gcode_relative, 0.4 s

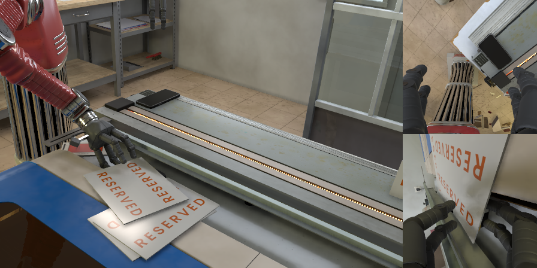R 348 -577 898, 61 -61 -50, -36 35 -86, 43, tips 19 -29 147, 18 30 147, -18 30 147, -18 -30 147. L 462 -92 1185, 0 0 -100, 0 -100 0, 126, tips 18 74 147, 18 -74 147, -18 -74 147, -18 74 147. Camera 405 -1597 1529, 14 87 -47, 99 -13 4

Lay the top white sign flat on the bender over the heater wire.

T1 G91 G1 X12.6 Y-12.4 Z-1.7 A0.0 B0.0 C0.0 S27.7
T1 M100 (thumb) 0.0 6.5 0.0
T1 M100 (index) 0.0 -5.9 0.0
T1 M100 (middle) 0.0 -5.9 0.0
T1 M100 (ring) 0.0 5.9 0.0
